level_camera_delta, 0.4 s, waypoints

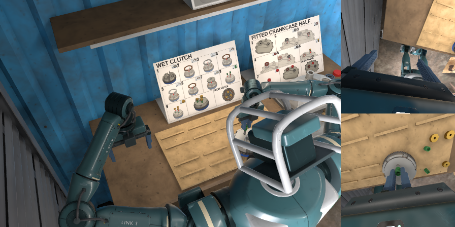R 263 1006 860, 0 100 0, 92 0 38, 15. L -171 789 587, 1 100 1, 92 -1 39, 110. Base. Camera 1126, -4 73 69, 100 6 0

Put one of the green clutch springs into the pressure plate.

R500527500500500500485 L500500500
